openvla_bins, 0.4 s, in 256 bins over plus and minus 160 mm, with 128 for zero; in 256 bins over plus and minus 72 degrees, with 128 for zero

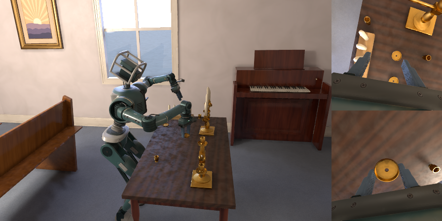R 138 163 1789, 2 94 33, -64 27 -72, 54. L 134 -112 2326, 43 87 23, -18 34 -92, 73. Base. Camera 930, -3 -94 -34

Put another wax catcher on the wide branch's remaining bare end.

164 123 63 128 128 128 102 128 128 128 128 128 128 170 128 128 128
